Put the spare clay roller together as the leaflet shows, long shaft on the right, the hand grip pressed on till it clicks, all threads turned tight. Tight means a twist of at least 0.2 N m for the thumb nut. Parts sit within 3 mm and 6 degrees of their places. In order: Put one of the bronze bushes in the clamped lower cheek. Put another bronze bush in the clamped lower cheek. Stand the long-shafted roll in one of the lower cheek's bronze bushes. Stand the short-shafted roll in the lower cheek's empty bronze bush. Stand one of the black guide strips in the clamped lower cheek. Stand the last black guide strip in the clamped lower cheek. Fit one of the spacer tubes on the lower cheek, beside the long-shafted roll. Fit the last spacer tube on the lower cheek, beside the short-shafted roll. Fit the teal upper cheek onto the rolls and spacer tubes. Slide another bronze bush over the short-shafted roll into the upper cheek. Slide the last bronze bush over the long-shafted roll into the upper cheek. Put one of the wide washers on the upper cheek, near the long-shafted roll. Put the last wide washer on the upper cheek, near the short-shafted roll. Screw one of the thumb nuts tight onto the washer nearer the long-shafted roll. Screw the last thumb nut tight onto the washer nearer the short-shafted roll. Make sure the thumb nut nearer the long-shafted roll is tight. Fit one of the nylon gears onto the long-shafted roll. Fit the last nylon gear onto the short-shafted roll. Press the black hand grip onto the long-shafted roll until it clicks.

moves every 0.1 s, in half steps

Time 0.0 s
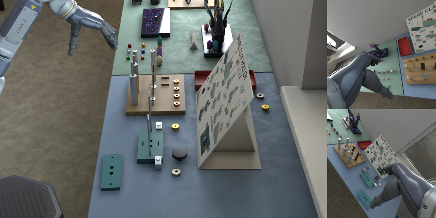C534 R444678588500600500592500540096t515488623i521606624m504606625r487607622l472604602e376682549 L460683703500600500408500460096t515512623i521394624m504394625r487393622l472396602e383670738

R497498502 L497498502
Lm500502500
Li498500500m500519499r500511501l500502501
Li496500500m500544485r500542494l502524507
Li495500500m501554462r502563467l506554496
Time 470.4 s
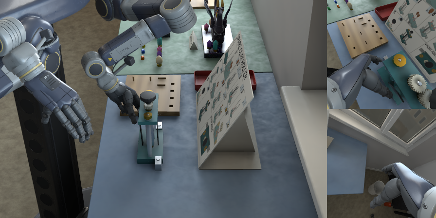C534 R441678495500600500590500456096t515488623i521606624m504606625r487607622l472604602e367683520 L473753608543575450475457413096t515510624i524396625m506396625r490460566l478461559e506671628

L508500502e503492505
L507500503
L506500501
L504500502
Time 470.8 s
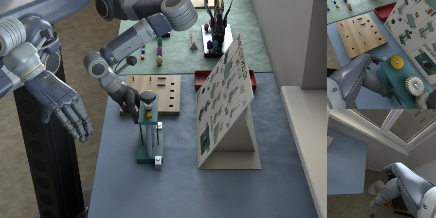C534 R441678495500600500590500456096t515488623i521606624m504606625r487607622l472604602e367683520 L475753608543575450475457413096t515510624i524396625m506396625r490460566l478461559e507670629

hold
L501498502
L501498502
hold
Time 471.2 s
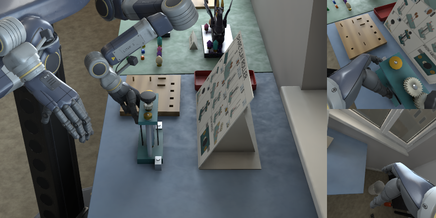C534 R441678495500600500590500456096t515488623i521606624m504606625r487607622l472604602e367683520 L476753608543575450476457413096t515510624i524396625m506396625r490460566l478461559e507670630

L502500503
hold
hold
hold
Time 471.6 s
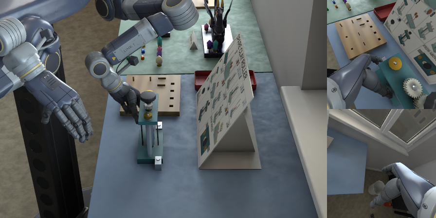C534 R441678495500600500590500456096t515488623i521606624m504606625r487607622l472604602e367683520 L476753608543575450475457413096t515510624i524396625m506396625r490460566l478461559e507670630

hold
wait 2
L501500502
hold
hold
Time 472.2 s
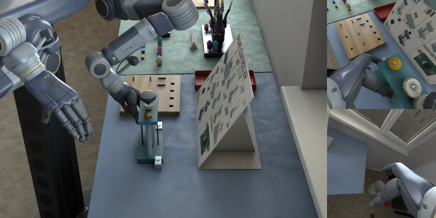C534 R441678495500600500590500456096t515488623i521606624m504606625r487607622l472604602e367683520 L476753608543575450475457413096t515510624i524396625m506396625r490460566l478461559e508670630

L499498503
hold
hold
L502500503
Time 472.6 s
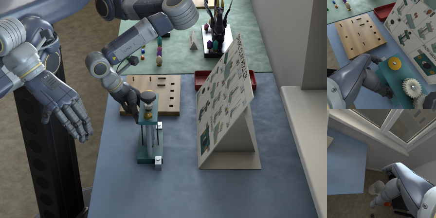C534 R441678495500600500590500456096t515488623i521606624m504606625r487607622l472604602e367683520 L476753608543575450475457413096t515510624i524396625m506396625r490460566l478461559e508670630

hold
hold
hold
hold
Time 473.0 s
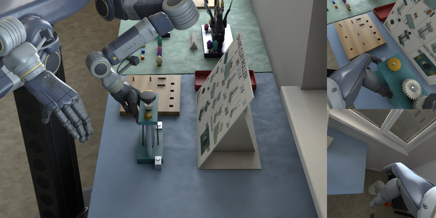C534 R441678495500600500590500456096t515488623i521606624m504606625r487607622l472604602e367683520 L477753608543575450475457413096t515510624i524396625m506396625r490460566l478461559e508670631

hold
L497498502
L492498502
L488500503
L487500501
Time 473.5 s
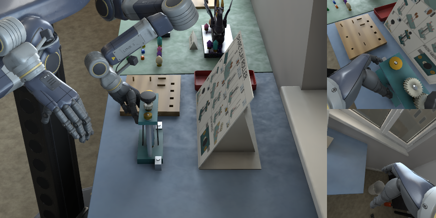C534 R441678495500600500590500456096t515488623i521606624m504606625r487607622l472604602e367683520 L475753608543575450475457413096t515510624i524396625m506396625r490460566l478461559e507671630

L485500502
L485500502
L485498502
L488498503
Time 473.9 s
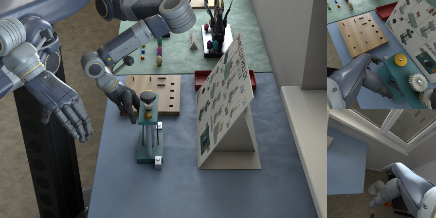C534 R441678495500600500590500456096t515488623i521606624m504606625r487607622l472604602e367683520 L472753608543575450475457413096t515510624i524396625m506396625r490460566l478461559e505672627

L492500502
hold
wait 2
Li499500500m500501500
Li497499500m499515499
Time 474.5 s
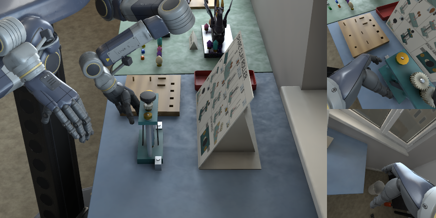C534 R441678495500600500590500456096t515488623i521606624m504606625r487607622l472604602e367683520 L471753608543575450475457413096t515510624i524396625m506396625r490460566l478461559e505672627

Lt500501500i494499500m498544486
Lt500502499i493499499m499555462
Lm501538456
Lm501516470
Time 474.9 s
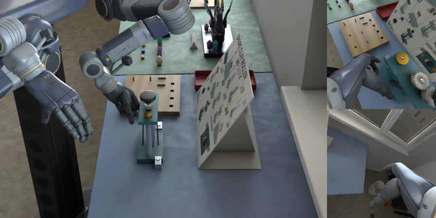C534 R441678495500600500590500456096t515488623i521606624m504606625r487607622l472604602e367683520 L471753608543575450475457413074t515512623i516395624m505453590r490460566l478461559e505672627

Li499500500
Lm501502493
hold
hold
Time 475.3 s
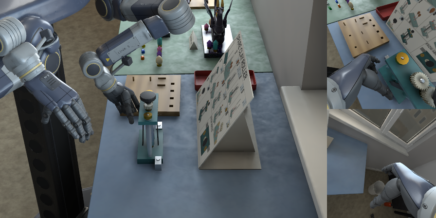C534 R441678495500600500590500456096t515488623i521606624m504606625r487607622l472604602e367683520 L471753608543575450475457413072t515513622i516395624m506457575r490460566l478461559e505672627

L498498497503496498500t500488502i499508502
L496494490508492498500t500484502i499511502
L495492484511490498500i500513501
L495492480511488498500i500511500
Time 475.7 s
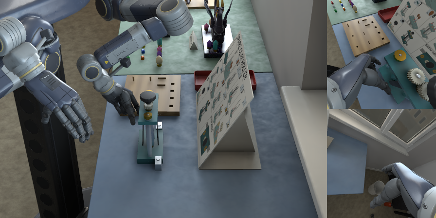C534 R441678495500600500590500456096t515488623i521606624m504606625r487607622l472604602e367683520 L471752606546577457479462410052t515498626i515406626m507457574r490460566l478461559e503672625

L494492478512488497500i500510499e479500480
L495492480512488497500t500498498i500510500e476498480
L495492480512486497500t500492499i500512500e473494479
L495492480512486497500t500490500i500512500e468484478
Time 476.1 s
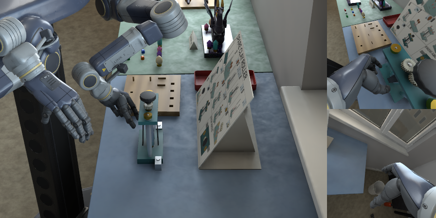C534 R441678495500600500590500456096t515488623i521606624m504606625r487607622l472604602e367683520 L470751601552580469488471405039t515493624i515420626m507457574r490460566l478461559e498672621

L494490478512488497500t500489500i500512500e468492478
L494492478512488497500t500490500i500505500e474504481
L496494482512488497500t500491500i500504500e475506482
L498494482511488495500t501499500i501505499e473500483
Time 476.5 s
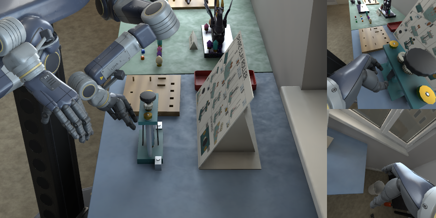C534 R441678495500600500590500456096t515488623i521606624m504606625r487607622l472604602e367683520 L469749597556581483497481402021t515480624i515430626m507457574r490460566l478461559e492671617

L503494489506492499500t501487497i502518495m500499498r500500498l501500499e482494490
L510496496502496499500t500496500i499500500m500499500r500500501l501500500e491488496
L513498502t501487498i501508498m500500499r500500499l500500499
L511498503500500500500t500502501i499491502m499500501r500500501l500500501
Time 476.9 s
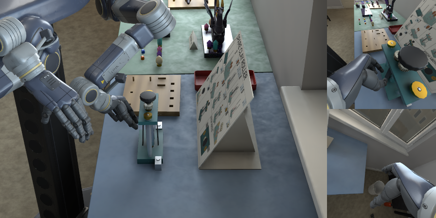C534 R441678495500600500590500456096t515488623i521606624m504606625r487607622l472604602e367683520 L471749595557581488501484401009t515472624i516438624m507456574r490460565l479461559e490669616

L508500502
Lm500500501
hold
hold
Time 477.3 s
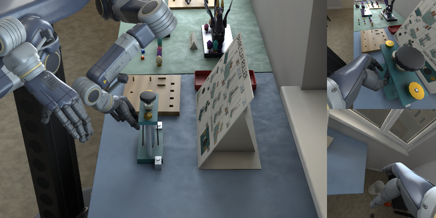C534 R441678495500600500590500456096t515488623i521606624m504606625r487607622l472604602e367683520 L472749595557581488501484401015t515474624i515432625m506456574r490460566l479461560e491669616

L502498503
L507498503
L509498504
L509500504
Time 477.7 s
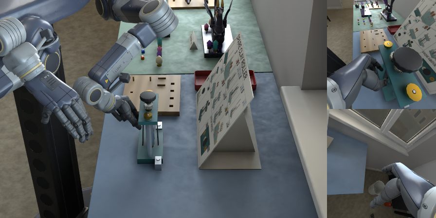C534 R441678495500600500590500456096t515488623i521606624m504606625r487607622l472604602e367683520 L473749595557581488501484401015t515474624i515432625m507456574r490460566l479461560e491669617

L509500504
L508500502
L507498503
L504498502
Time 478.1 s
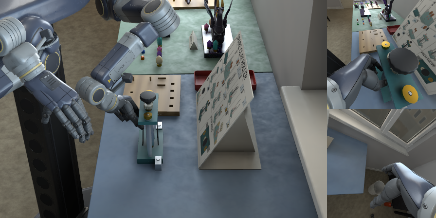C534 R441678495500600500590500456096t515488623i521606624m504606625r487607622l472604602e367683520 L475749595557581488501484401015t515474624i515432625m507456574r490460566l479461560e493669618

L504498502
hold
L499500503
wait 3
Lt500495500i500504500
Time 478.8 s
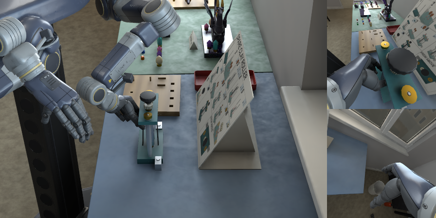C534 R441678495500600500590500456096t515488623i521606624m504606625r487607622l472604602e367683520 L476749595557581488501484401015t515474624i515432625m507456574r490460566l479461560e493669618

hold
Li500504500
Lt500498499m500500499l500500499
Lt500495499i500505499m500500497r500500497l500500498
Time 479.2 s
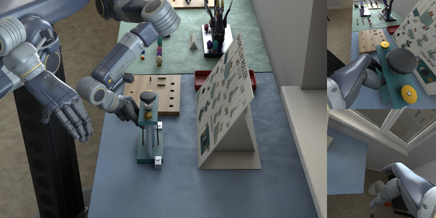C534 R441678495500600500590500456096t515488623i521606624m504606625r487607622l472604602e367683520 L476749595557581488501484401009t515470624i515436625m507457574r490460566l479461559e493669618

Ll501500497
Lm500500497r500500497
Lt501495499i501505499m500500497r500500497l501500497
Lm500500497r500500497
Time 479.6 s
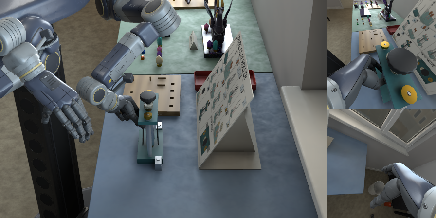C534 R441678495500600500590500456096t515488623i521606624m504606625r487607622l472604602e367683520 L476749595557581488501484401007t515469624i515437625m507456570r490460562l479461556e493669618

Lm500500497l500499498
Lt500495499m500500497r500499498
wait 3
L497498502
hold
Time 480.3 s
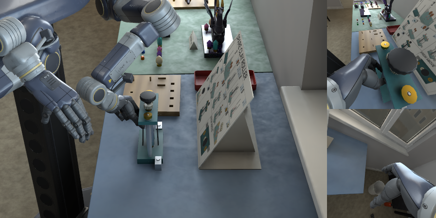C534 R441678495500600500590500456096t515488623i521606624m504606625r487607622l472604602e367683520 L476749595557581488501484401007t515469624i516437625m507456566r490459559l479460554e493669618

L495500503
L495500503
hold
L497498502
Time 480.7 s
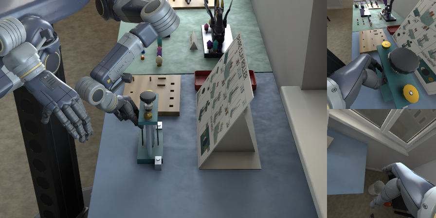C534 R441678495500600500590500456096t515488623i521606624m504606625r487607622l472604602e367683520 L475749595557581488501484401007t515469624i516437625m507456566r490459559l479460554e492669617

hold
hold
L499500503
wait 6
L497500502
hold
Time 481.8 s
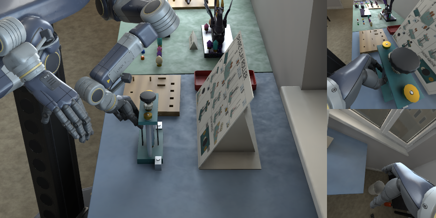C534 R441678495500600500590500456096t515488623i521606624m504606625r487607622l472604602e367683520 L474749595557581488501484401007t515469624i516437625m507456566r490459559l479460554e492669617

hold
L499498503
hold
Lt501495499r499499499l500499499
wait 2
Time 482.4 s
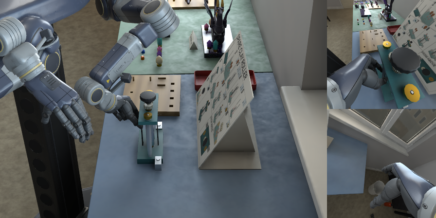C534 R441678495500600500590500456096t515488623i521606624m504606625r487607622l472604602e367683520 L474749595557581488501484401007t515469624i516437625m507456566r490458559l478459553e492669617

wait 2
Lt501498499i500502499
Lt499500500i500501500
Lt500502500i500499500
Lt500503500i500497500
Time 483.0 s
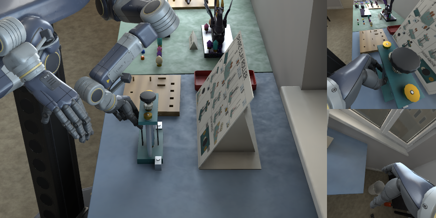C534 R441678495500600500590500456096t515488623i521606624m504606625r487607622l472604602e367683520 L474749595557581488501484401009t515470624i516436625m507456566r490458559l478459553e492669617

Lt500503500i500496500
Lt500503500i500497500m500500501r500500501l500500501
Lm500500502r500502503
Lm500500506r500501505l500500502
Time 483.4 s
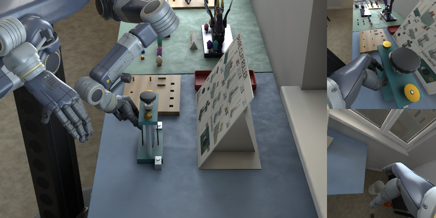C534 R441678495500600500590500456096t515488623i521606624m504606625r487607622l472604602e367683520 L474749595557581488501484401014t515473624i516432625m507456568r490460561l478459554e492669617

Lr500501505l501502503
Lm499500505r500499503l501502504
Lr500500502
hold
Li499500500m500500501r500500501l500500501
Lr500500501l500500501
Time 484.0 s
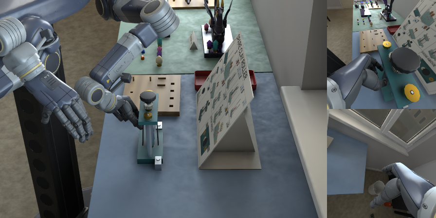C534 R441678495500600500590500456096t515488623i521606624m504606625r487607622l472604602e367683520 L474749595557581488501484401014t515474624i515432625m506457574r490460566l479461559e492669617

L504500502
L506500501
L506500501
L506498501e497494499
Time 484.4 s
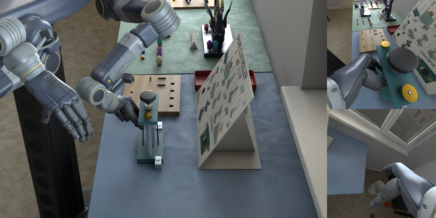C534 R441678495500600500590500456096t515488623i521606624m504606625r487607622l472604602e367683520 L476749595557581488501485401014t515474624i515432625m506457574r490460566l478461559e493670617

L504498502
L501498502
hold
hold
L499500503
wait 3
Lt500499500i500502500
Lt500497499i500504499m500500498r500500498l501500499
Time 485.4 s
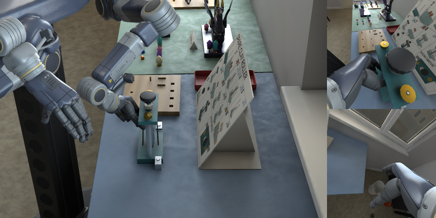C534 R441678495500600500590500456096t515488623i521606624m504606625r487607622l472604602e367683520 L476749595557581488501484401014t515474624i515432626m506457574r490460566l478461559e493669618

Lt500497500i500504500m500499500r500501500l501500500
Li500503500r500500499
Lt500498500i500502500m500500499r500500498l500500499
Lt500501500i500501500m500500501r500500501l500500501
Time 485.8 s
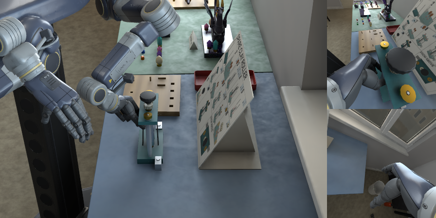C534 R441678495500600500590500456096t515488623i521606624m504606625r487607622l472604602e367683520 L476749595557581488501484401009t515471624i515436625m506456573r490460565l479461558e493669618

Lt500498499i500504499m500500499r500500499l500500499
Lm500500498
Lm500500497r500500497l500499498
Lt500498500r500499498l500499498
Lm500500498r500499498
hold
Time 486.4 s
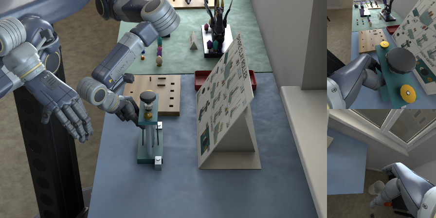C534 R441678495500600500590500456096t515488623i521606624m504606625r487607622l472604602e367683520 L476749595557581488501484401009t515471624i515438625m506456570r490459562l478460556e493669618

Lt500497500
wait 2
L498498504
L494498506497500499500
L491498505
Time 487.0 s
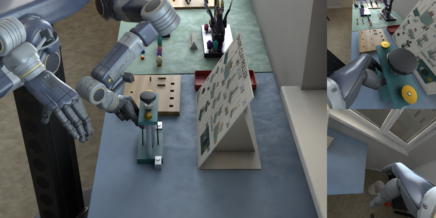C534 R441678495500600500590500456096t515488623i521606624m504606625r487607622l472604602e367683520 L475749595558581487501483401009t515470624i515438625m506456570r490459562l478460556e493668618

L493498504497500499500
L493498504
L495500503498500501500
hold
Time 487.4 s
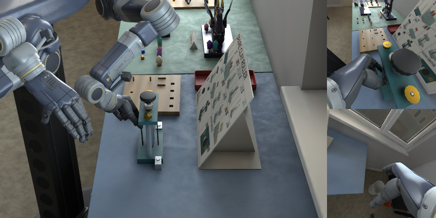C534 R441678495500600500590500456096t515488623i521606624m504606625r487607622l472604602e367683520 L474749595557581486501482402009t515470624i515438625m506456570r490459562l478460556e492668618

Lt501496499
L499500503
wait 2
Lt500498500
Lt500499500i500501500
Lt500501500i500499500
Lt500502500i500498500
Lt500503500i500497500
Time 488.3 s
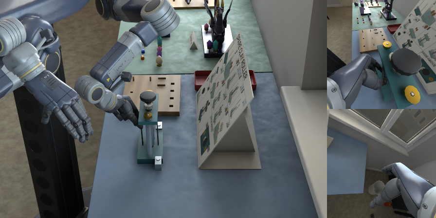C534 R441678495500600500590500456096t515488623i521606624m504606625r487607622l472604602e367683520 L474749595557581486501482402010t515471624i515436625m506456570r490459562l478460556e493669618

hold
Li500498500m500500502r500500502l500500501
Lt500501500i500498500l500500502
Lm500501503r500500502l500501502
Lm500500502r500500502l500500501
Lm500500502l501500501
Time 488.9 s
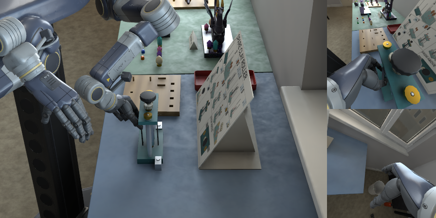C534 R441678495500600500590500456096t515488623i521606624m504606625r487607622l472604602e367683520 L474749595557581486501482402014t515474624i515432625m506457573r490459565l478460558e493669618

Ll501500501
Lm500500501
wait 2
L490500504
L480500503
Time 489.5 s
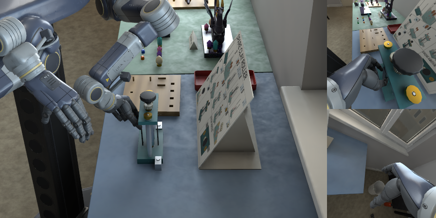C534 R441678495500600500590500456096t515488623i521606624m504606625r487607622l472604602e367683520 L473749595557581486501482402014t515474624i515432625m507457574r490459565l479461559e492669617

L471498502
L463496501
L453484503e469492484
L445466503e465482484
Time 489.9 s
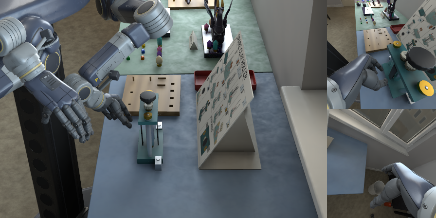C534 R441678495500600500590500456096t515488623i521606624m504606625r487607622l472604602e367683520 L464746595557581486501482402014t515474624i515432625m507457574r490459565l479461559e487669614

L454452502r500501501e469470491
L478466502e479474496
L495488503e493490500
hold
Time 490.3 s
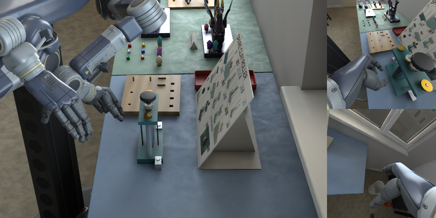C534 R441678495500600500590500456096t515488623i521606624m504606625r487607622l472604602e367683520 L460741595557581486501482402014t515474624i515432625m507457574r490460566l479461559e483664614

hold
hold
L499498503
hold
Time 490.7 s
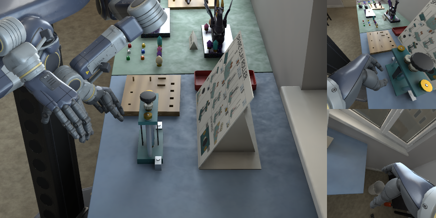C534 R441678495500600500590500456096t515488623i521606624m504606625r487607622l472604602e367683520 L460741595557581486501482402014t515474624i515432625m507457574r490460566l479461559e483664614

hold
hold
hold
hold
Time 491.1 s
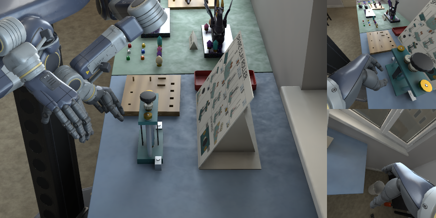C534 R441678495500600500590500456096t515488623i521606624m504606625r487607622l472604602e367683520 L460741595557581486501482402014t515474624i515432625m507457574r490460566l479461559e483664614

hold
hold
hold
hold
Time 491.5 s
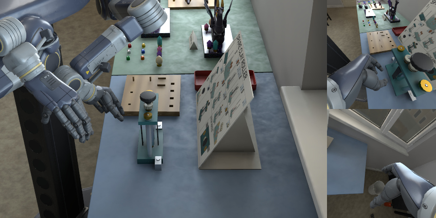C534 R441678495500600500590500456096t515488623i521606624m504606625r487607622l472604602e367683520 L460741595557581486501482402014t515474624i515432625m507457574r490460566l479461559e483664614

done
